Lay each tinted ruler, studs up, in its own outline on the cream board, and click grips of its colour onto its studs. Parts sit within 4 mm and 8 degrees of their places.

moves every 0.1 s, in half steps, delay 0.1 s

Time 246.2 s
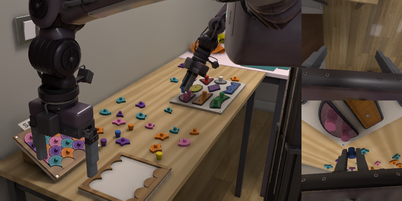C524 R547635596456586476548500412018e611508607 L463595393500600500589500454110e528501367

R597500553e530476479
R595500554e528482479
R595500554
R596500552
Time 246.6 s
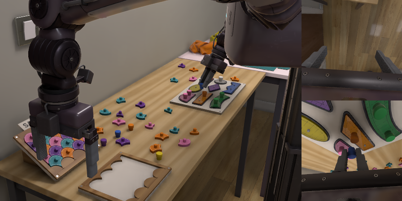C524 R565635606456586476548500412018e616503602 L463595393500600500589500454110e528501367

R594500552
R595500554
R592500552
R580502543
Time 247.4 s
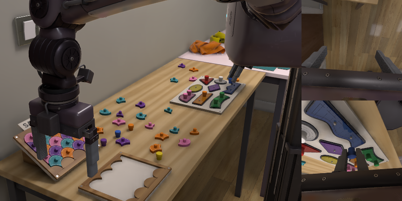C524 R596636624455586475548500412018e620506601 L463595393500600500589500454110e528501367

R506500501
hold
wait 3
R500500498
hold
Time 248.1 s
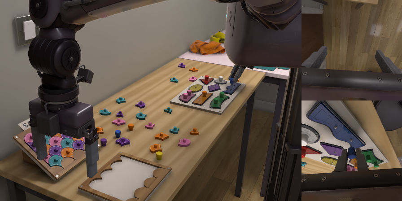C524 R597636624456586475548500412018e620507601 L463595393500600500589500454110e528501367

R501500498
hold
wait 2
R502514500e511516495
R502526500e529534485
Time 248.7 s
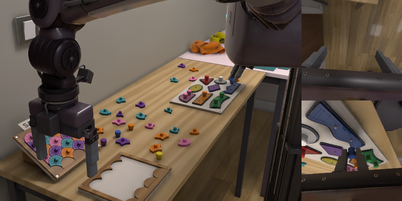C524 R597637624456586475548500412018e621508600 L463595393500600500589500454110e528501367

R502526500e538538477
R501522498e532534478
R501518496e521530485
R500514498e514524491
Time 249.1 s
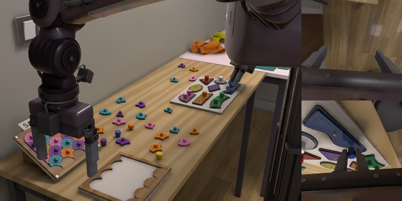C524 R597643624455586476548500412018e628516596 L463595393500600500589500454110e528501367

R498514499e513524493
R498518499e510528491
R497524497e510532491
R495526497e506528490
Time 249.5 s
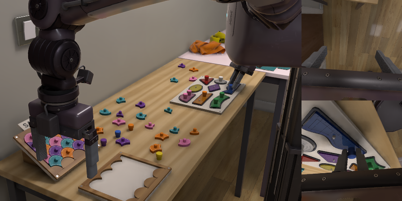C524 R597644624455586476548500412018e630520594 L463595392500600501589500454110e528500367

R495528497
R497526497
R500514498
R502502500
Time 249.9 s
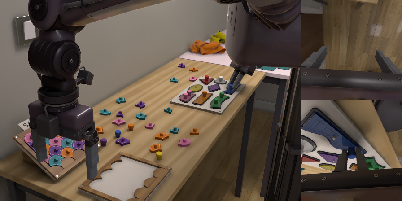C524 R597644624455586475548500412018e631521593 L463595392500600500589500454110e528501367

R502496500
R502494500
hold
R500494498
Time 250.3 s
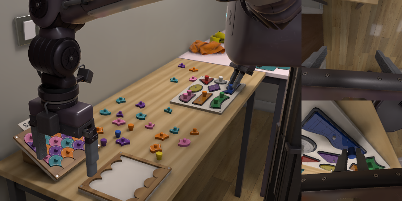C524 R597643624456586475548499412018e631520593 L463595393500600500589500454110e528501367

hold
hold
hold
R504500499
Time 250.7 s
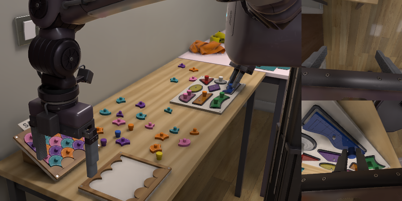C524 R596643624456586475548500412018e631520593 L463595393500600500589500454110e528501367

R504500499
R504500499
hold
hold
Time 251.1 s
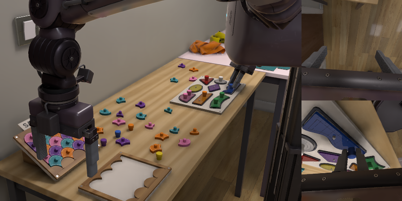C524 R597643624456586475548500412018e631520593 L463595393500600500589500454110e528501367

hold
R501504498
R501508498500500500516
hold
hold
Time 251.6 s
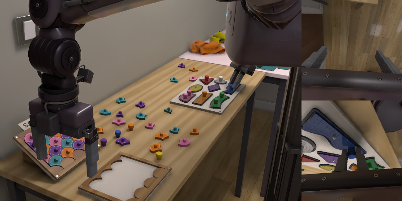C524 R597644623456586475548500412021e631520593 L463595393500600500589500454110e528501367

hold
hold
hold
hold
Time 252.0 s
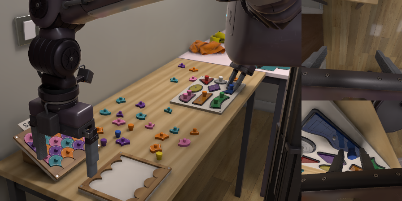C524 R597644623456586475548500412034e631521593 L463595393500600500589500454110e528501367

hold
hold
hold
R500498500
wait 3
R501482498
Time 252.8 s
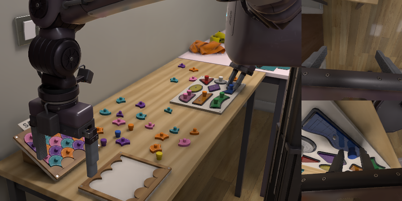C524 R597644624456586475548500412034e631521593 L463595393500600500589500454110e528501367

R496464493
R473464471500498500500
R445472449500496500500
R429482434502496500500
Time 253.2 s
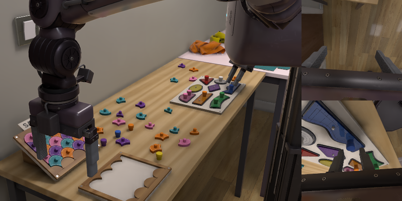C524 R592638619456586475549499413034e633514590 L463595393500600500589500454110e528501367

R422492428503494497500
R419498426505494495500
R422500428504494491500e484488518
R422500428506494490500
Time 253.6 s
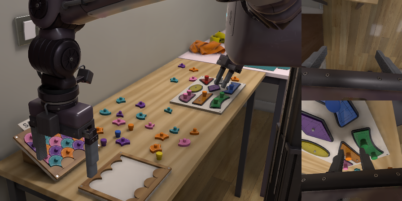C524 R575636604460589476552500415034e633512590 L463595393500600500589500454110e528501367

R421500426506494490500
R421498426506494490500
R421498426506494490500
R422498428506494492500
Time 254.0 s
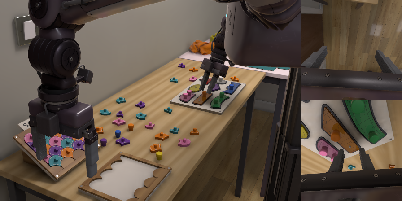C524 R554636585470593479557500418034e625515598 L463595393500600500589500454110e528501367

R422498430506494492500e414524561
R424500429508494490500e377514570
R422500428508494490500e351518566
R421500426506494490500e345528548
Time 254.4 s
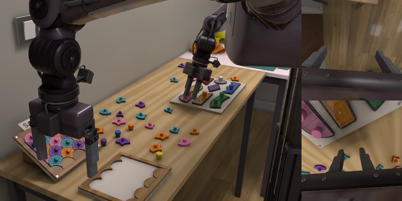C524 R539636572476596483560500420034e601519612 L463595393500600500589500454110e528501367

R421498424506494492500
R421498424506494492500
R421498426506494492500
R421498426508496490500
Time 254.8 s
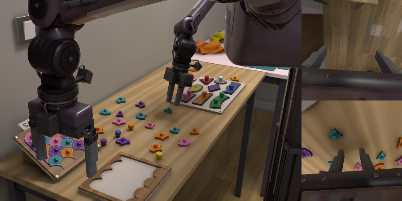C524 R519637553484598487564500423034e566527615 L463595393500600500589500454110e528501366

R423498426508496490500
R421498426506494492500
R421498426506494492500
R423498426506494492500
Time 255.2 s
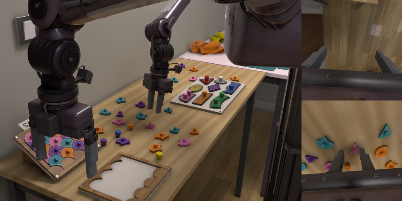C524 R503637539491599492567500426034e535532602 L463595393500600500589500454110e528501366

R423498426507494494500
R424498427503494497500
R424498427500494500500e433506417
R424500429500494500500e441502415
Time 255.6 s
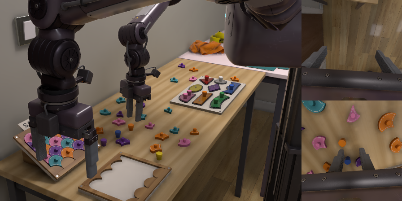C524 R485636522495600495570500428034e517535583 L463595393500600500589500454110e528501366

R424500431500494500500e448506409
R435504441500494500500e463508420
R448508453e474510432
R467512471499498502500e485510454
